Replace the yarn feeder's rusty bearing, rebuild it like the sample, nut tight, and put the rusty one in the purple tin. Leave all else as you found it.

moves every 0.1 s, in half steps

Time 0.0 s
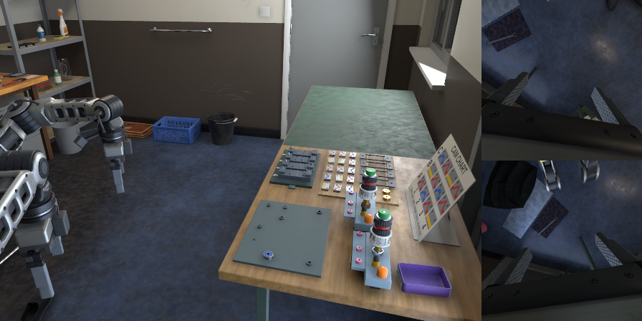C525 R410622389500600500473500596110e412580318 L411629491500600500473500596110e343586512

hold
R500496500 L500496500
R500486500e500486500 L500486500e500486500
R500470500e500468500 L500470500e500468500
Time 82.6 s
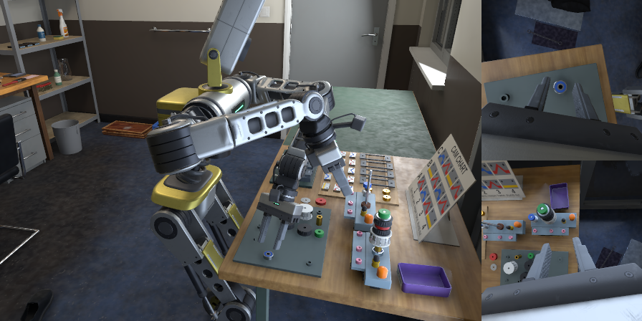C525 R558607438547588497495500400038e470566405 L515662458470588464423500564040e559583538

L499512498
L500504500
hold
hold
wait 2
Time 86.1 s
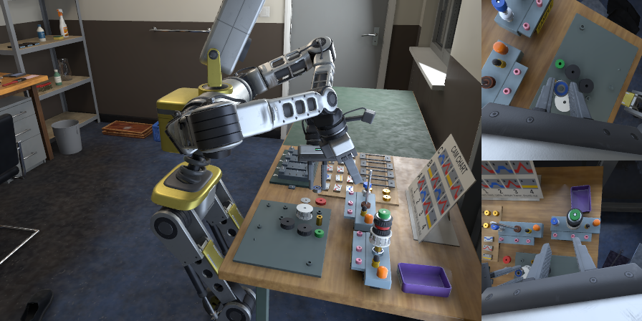C525 R570610460547589500499500400038e488558412 L557640500500588453400500500025e568556585

R556516599500492500500 L576466578500462500500
R555516598500492500500 L577466579500464500500
R554516596501494497500 L577466579500464500500e477512596
R556514595501494497500 L577466579502462499500e477522592
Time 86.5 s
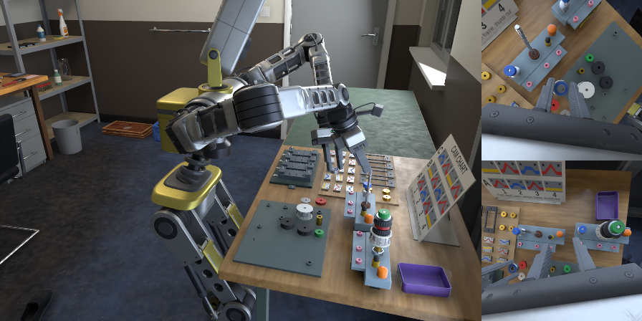C525 R581613479547588501504500400038e508554425 L571634515511588454403500476025e563555606

R555514598500494500500 L575468581502462499500e475532586
R552516592500494500500 L578468581500464500500
R547518584502494499500 L578466581500464500500
R536530562 L574466579500462500500
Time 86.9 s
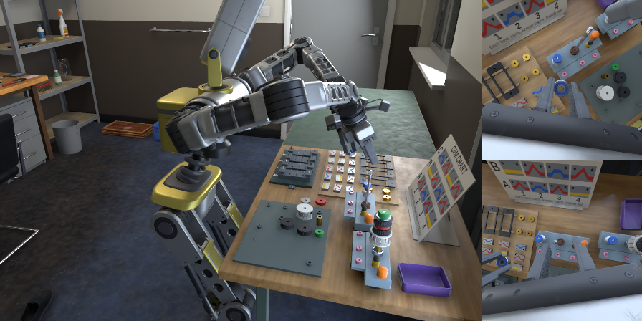C525 R593617500546588504509500400038e522555441 L589625535525588460415500447025e557561623

R523550538502496499500 L573466577502464499500
R510576517 L562472567502470499500e480520533
R505596504e521538511 L545480547500478500500
R500608500 L526490526500486500500
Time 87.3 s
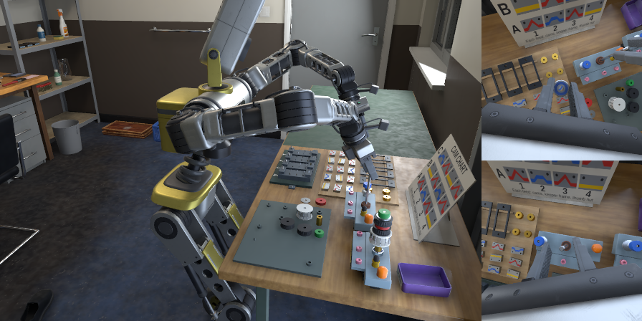C525 R596635504546588505510500400038e528563446 L601620547532588465427500431025e552564631

R499612498
R499604498
R500586500
R498562501 L500500500
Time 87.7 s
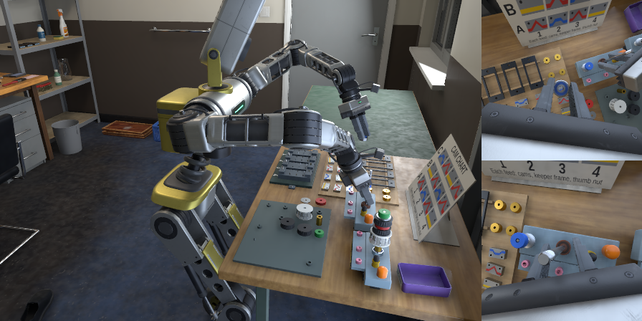C525 R595656504546588505510501400038e532574448 L602620548533588466428500430025e552564631

R500538500
R500516500
R500506500
Re501492506
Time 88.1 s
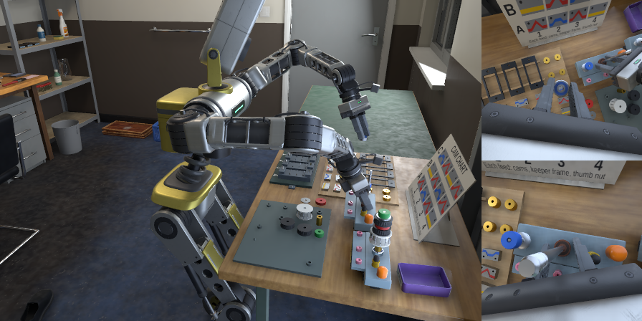C525 R595659504547588505510500400038e533577448 L602620548533588466428500431025e552564631

hold
R499504498498500501500
hold
hold
R500504500500500500475
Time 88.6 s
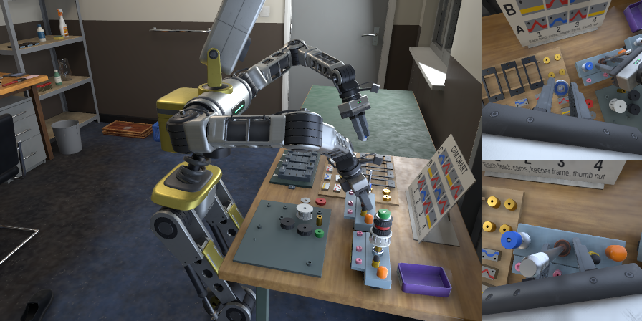C525 R595659504547588505510500400038e533576449 L602620548533588466428500431025e552564631

hold
hold
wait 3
R500498500
R502490499499500498500
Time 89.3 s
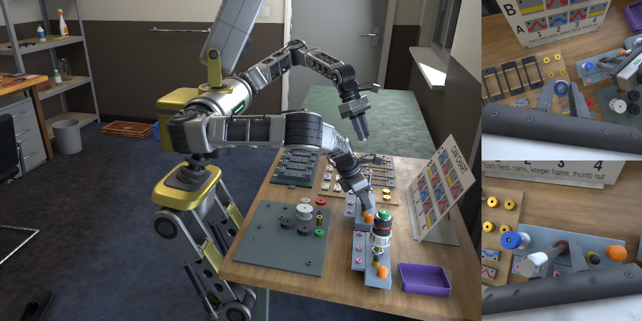C525 R595659504547588505510500400025e533576449 L602620548533588466428500431025e552564631

R503478501501500497500
R503462501
R503446501500500496500
R503440501
